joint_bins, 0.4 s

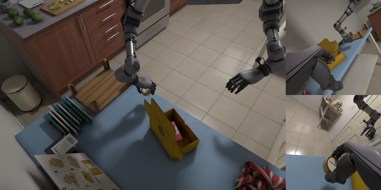R joints -24 31 106 67 -89 -105, 194 -315 88, -2 5 -100, -33 94 5, 52, tips 16 14 124, 24 80 126, 5 81 125, -13 75 122, -34 76 110. L joints -34 22 125 77 -61 -75, 240 157 174, 14 -40 -91, -31 85 -42, 68, tips 15 -5 124, 24 -88 126, 5 -88 126, -15 -89 122, -37 -88 109. Torso joints 736. Base. Camera 936 -234 963, -63 -9 -78, -6 100 -6

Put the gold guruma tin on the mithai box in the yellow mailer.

127 129 128 129 128 128 98 128 128 128 128 128 128 128 128 128 128 128 128 128 128 128 128 127 128 128 128 128 182 128 128 128 128 128 128 128 128 128 128 128 128 128 128 128 128 148 207 100
